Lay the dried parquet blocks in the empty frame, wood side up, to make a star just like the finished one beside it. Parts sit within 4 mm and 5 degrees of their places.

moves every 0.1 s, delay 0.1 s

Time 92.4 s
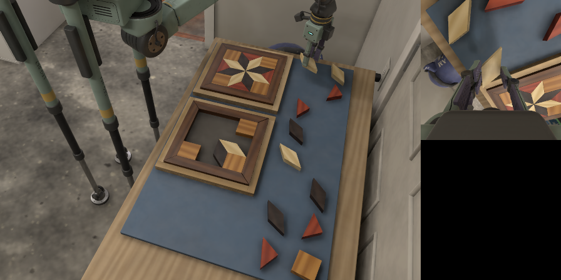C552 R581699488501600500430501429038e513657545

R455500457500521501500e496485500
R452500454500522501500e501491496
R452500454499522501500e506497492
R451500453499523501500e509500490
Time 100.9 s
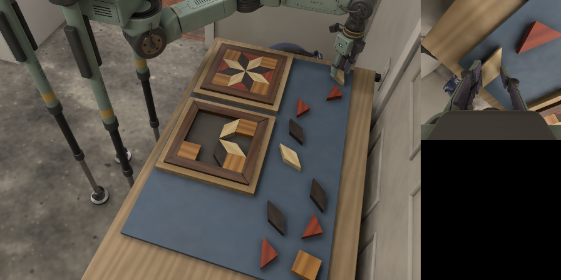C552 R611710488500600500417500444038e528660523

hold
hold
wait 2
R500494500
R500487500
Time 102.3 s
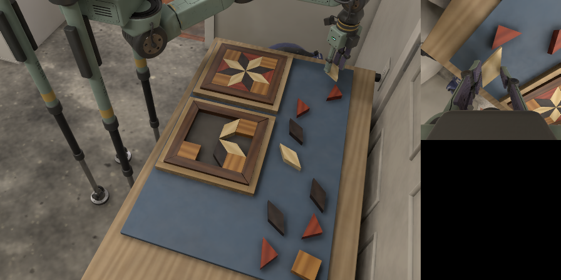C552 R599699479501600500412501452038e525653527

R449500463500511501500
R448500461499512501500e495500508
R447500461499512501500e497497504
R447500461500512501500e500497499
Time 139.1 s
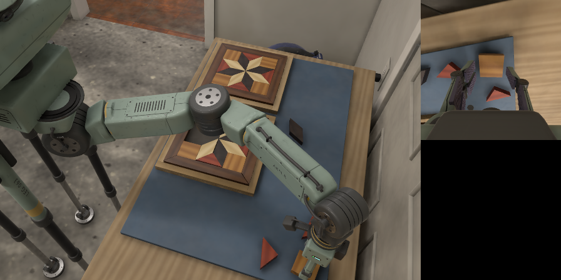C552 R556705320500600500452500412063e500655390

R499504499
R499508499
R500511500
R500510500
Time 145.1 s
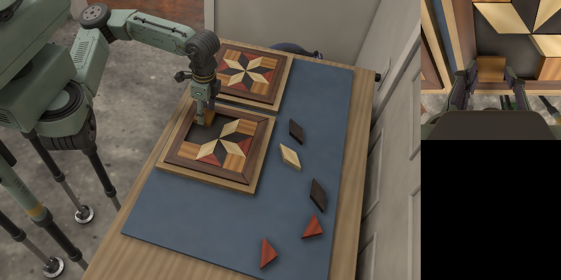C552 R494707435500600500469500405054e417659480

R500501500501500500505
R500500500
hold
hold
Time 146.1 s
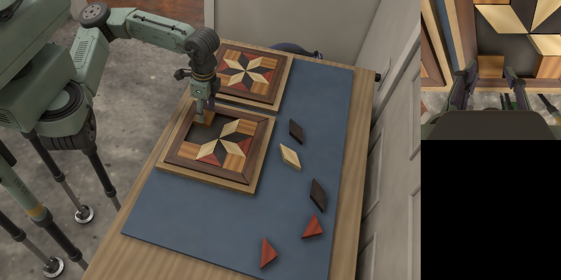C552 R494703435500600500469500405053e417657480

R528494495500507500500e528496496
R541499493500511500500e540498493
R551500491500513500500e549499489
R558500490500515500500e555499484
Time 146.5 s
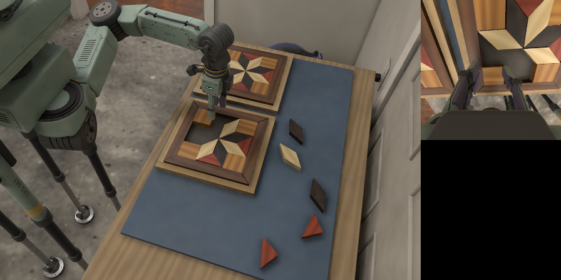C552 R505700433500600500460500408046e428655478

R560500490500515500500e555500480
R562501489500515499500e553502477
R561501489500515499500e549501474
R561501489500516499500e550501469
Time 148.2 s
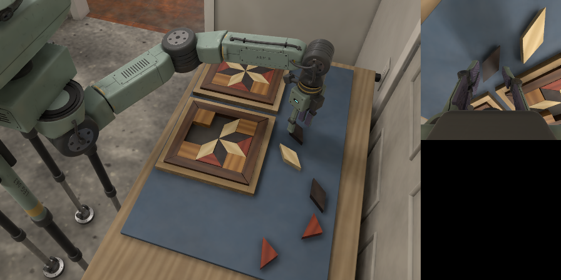C552 R565705423500600500420500440046e479658448

R500510501
R500509500
R499508500
R500506500
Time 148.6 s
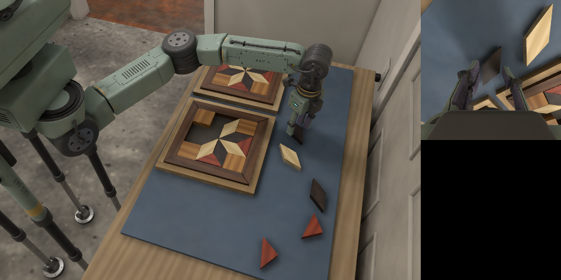C552 R565709423500600500420500440046e479660449

hold
hold
R500500500500500500488
hold
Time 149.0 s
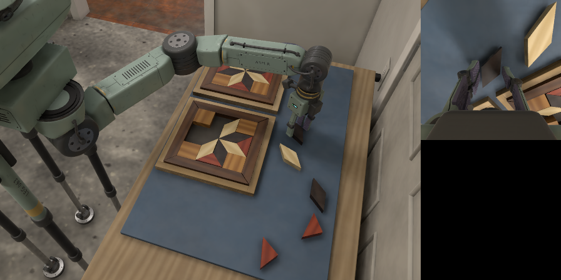C552 R565710423500600500420500440046e479661449

hold
hold
hold
hold
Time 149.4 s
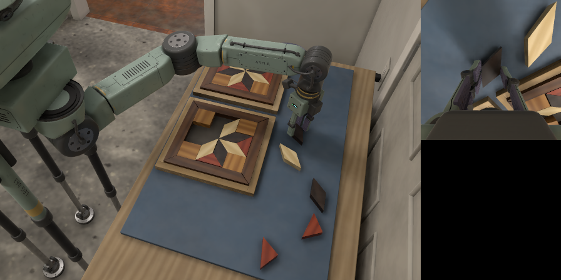C552 R565710423500600500420500440038e479661449

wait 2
R500494500
R500487500
R499479500e498485498
R498476500e498486498
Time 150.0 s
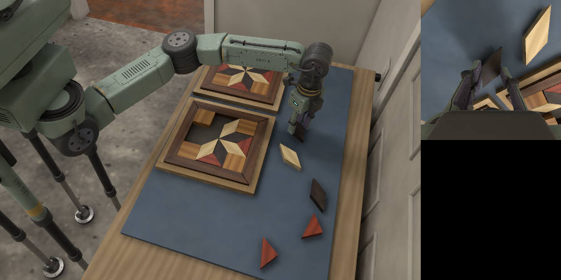C552 R565707423500600500420500440038e479660449

R492478501500501500500e495489503
R484485500500502500500e488493511
R470493502500503500500e479496522
R457497503500503500500e470499530
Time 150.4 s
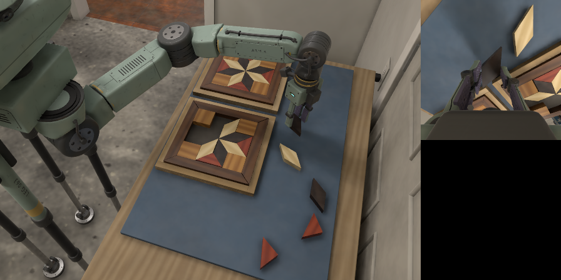C552 R560699423500600500419500441038e477655450

R446500504500504501500e460501535
R440500503499505501500e456502534
R436500503499506501500e453503532
R435500504500506501500e448494528
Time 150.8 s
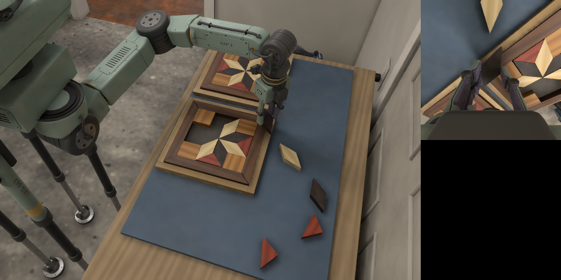C552 R537698425501600500415501447038e461655464

R437501504500505502500e448486522
R442503503499505502500e452491517
R452505502499504502500
R464505502499503501500
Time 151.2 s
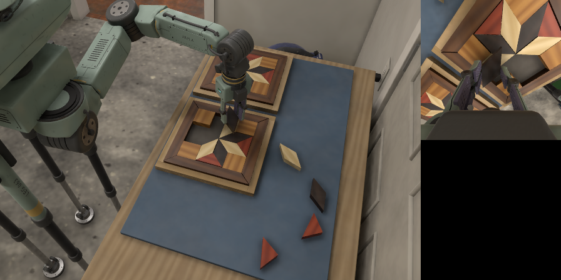C552 R512699426501600500412501453038e439652474

R479505501
R490505501500501501500
R497504500
R499504500
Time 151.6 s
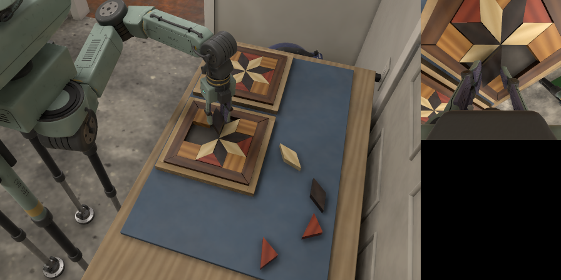C552 R504701426500600500411500455038e431654477

hold
hold
hold
R500501500
R500503501
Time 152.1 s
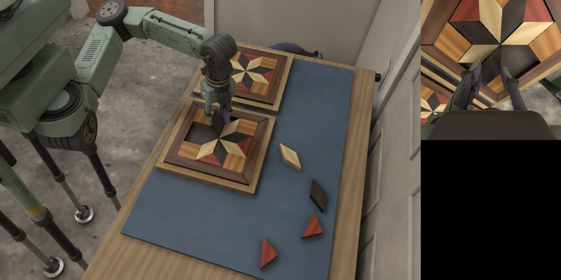C552 R504702426500600500411500455038e430654477

R500505501500499500500
R500506500
R500506500
R500506500
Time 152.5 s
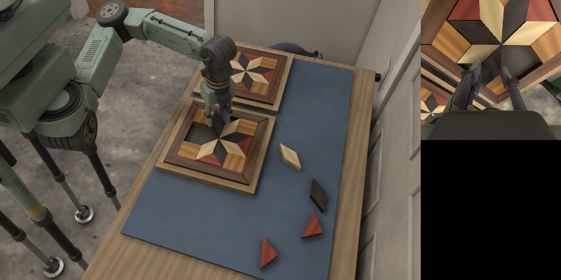C552 R504704426500600500411500454038e430655477

R500505500e499499500
R500504499
R500503499
R500503500
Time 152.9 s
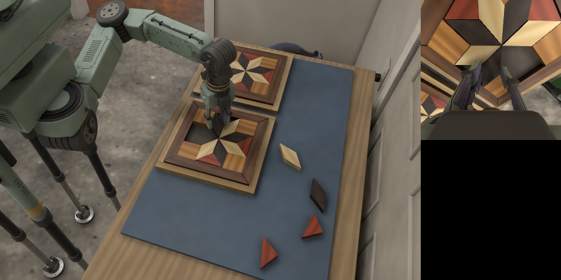C552 R504706426500600500411500454038e430656477

R500502500500500500510
R500501500500500500505
hold
hold
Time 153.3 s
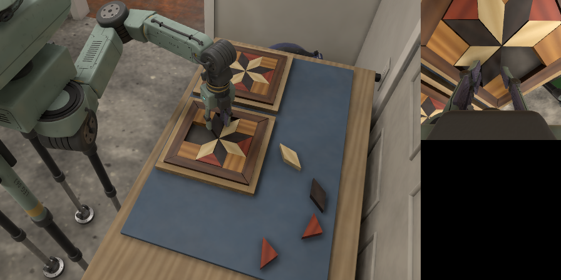C552 R504707426500600500411500455043e430656477

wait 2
R500495500
R500490500500500500504
R502485498
R505484495
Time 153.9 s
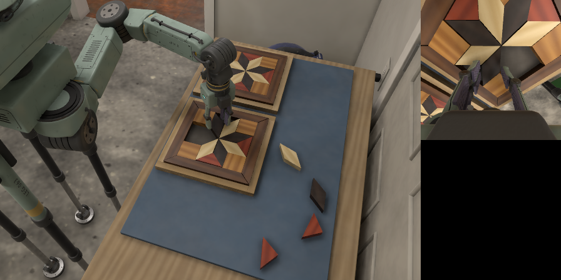C552 R504705426500600500411500454045e430655477

R513488489
R522495481e527493491
R533499471e541491484
R541500464e550493478
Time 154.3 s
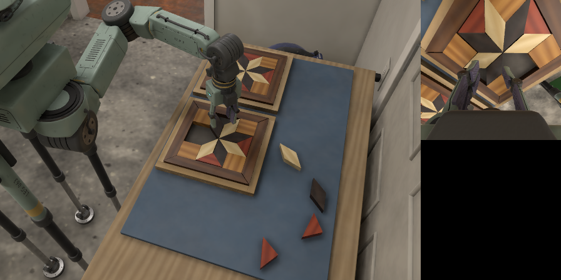C552 R509700422500600500411500455047e437652475

R546500460e555496472
R548500458e553497468
R551500456e552496463
R550500457e549497459
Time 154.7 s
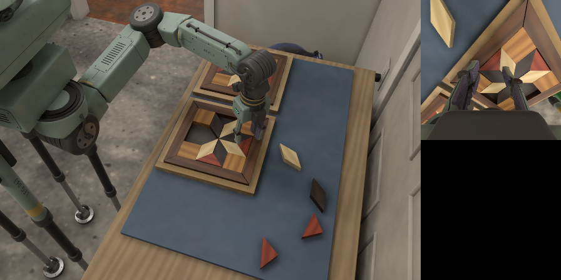C552 R528700406499600500411499455047e460650463

R549500457e545501457
R550500456e543504453
R550502456500499498500e540504449
R548503459e535504447
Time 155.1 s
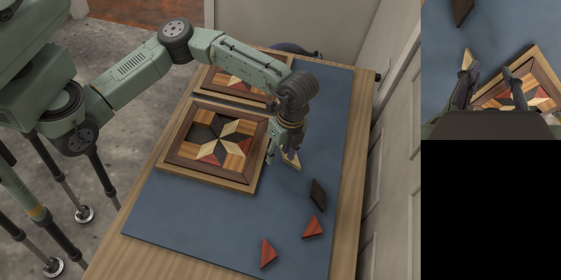C552 R548700388499600500411499455047e480650445

R544505463e530506448
R538508467e524507452
R527509477500500499500e515506465
R518509486
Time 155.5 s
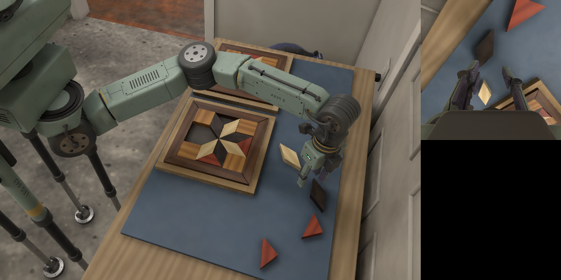C552 R566702372499600500411499454047e493652423

R509507495
R503505498
hold
hold
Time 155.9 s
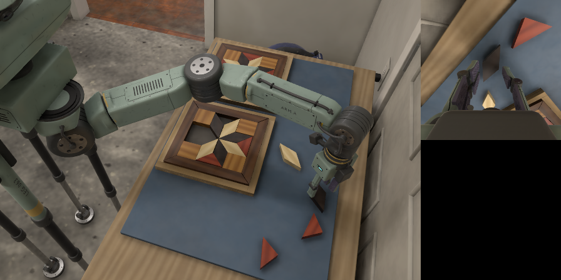C552 R571705368500600500411500454047e496654416

hold
R501504500
R501508499
R500510499
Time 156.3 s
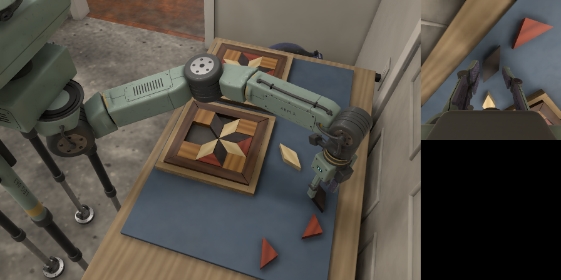C552 R571706368500600500411500454047e496654416

R500510500
R500508501
R500506500
hold
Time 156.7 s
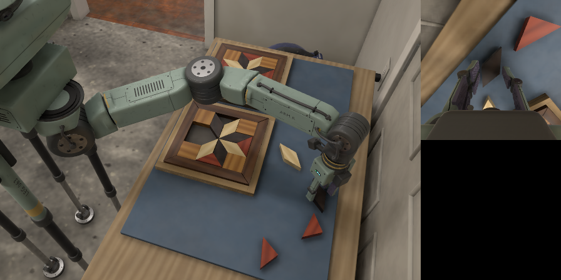C552 R572710368500600500411500454047e496657417

hold
R500500500500500500488
hold
hold
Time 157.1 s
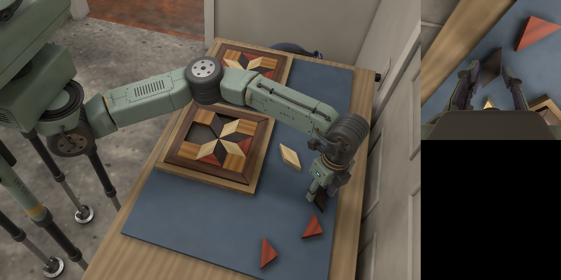C552 R572710368500600500411500454044e496657417

hold
hold
hold
R500494500500500500496
R500487500
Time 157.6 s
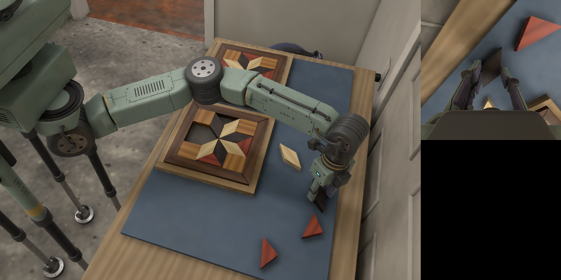C552 R572710368500600500411500454038e496657417

R499479500
R498476501500499500500e497487499
R493479504500496500500e495487506
R485485509500492500500e492489517
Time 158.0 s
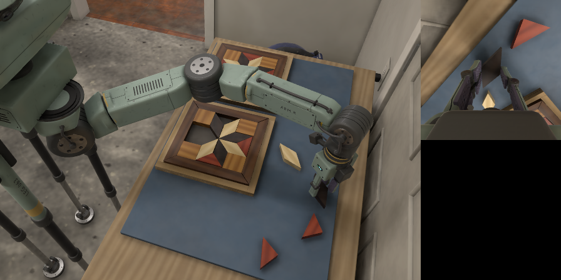C552 R571703368500600500412500453038e496653416

R473492516500485500500e486492533
R462497522500478501500e479493544
R452499528499472501500e471491552
R445500531499469501500e464490554
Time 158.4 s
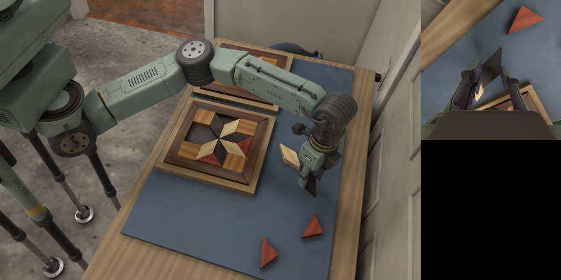C552 R561699374501600501423501436038e490649429

R441500533499467501500e459488552
R440500534500466501500e455488548
R442500534500467502500e453488542
R440500534500466502500e448488540
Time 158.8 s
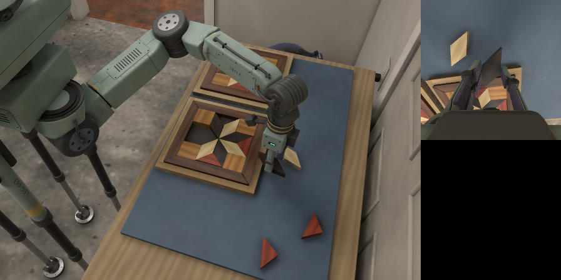C552 R537698387502600500459501409038e473644450

R441500533499467501500e445490536
R442501532500467501500e447505534
R443501533500467501500e445509531
R448502530500470502500e446504524
